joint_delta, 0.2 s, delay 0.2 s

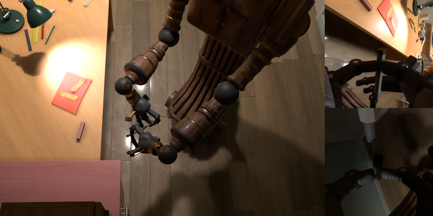R joints 14 -5 83 46 -94 89, 530 -23 155, 1 77 -64, 12 -64 -76, 6, tips 0 -14 129, 23 77 146, 0 10 131, -23 78 145. L joints 43 -10 41 50 -85 64, 652 -66 203, -7 -84 -54, -43 -47 77, 3, tips 0 12 128, 23 -87 141, 0 -8 130, -23 -87 141. Torso joints 869. Camera 1036 270 1579, -37 -20 -91, -59 80 7

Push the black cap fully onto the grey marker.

R482497535484542485494t500514491i500500500m500478482r500500499 L500499499499500500497t500487493i500500500m500525479r500500500
